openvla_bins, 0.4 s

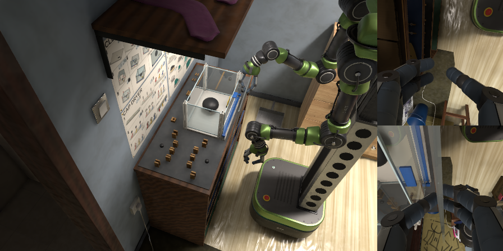R 310 -193 1531, -13 88 46, 95 25 -20, 0, tips 0 -9 145, 12 8 147, -12 8 146. L 337 192 1541, -18 63 76, 92 37 -8, 16, tips 0 17 145, 12 -16 147, -12 -16 147. Base. Camera 2105, 0 -65 -76

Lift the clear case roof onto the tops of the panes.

127 130 131 128 128 127 1 128 128 128 128 128 128 128 128 128 112 137 133 130 77 45 35 128 128 128 128 128 128 128 128 128 128 128 128
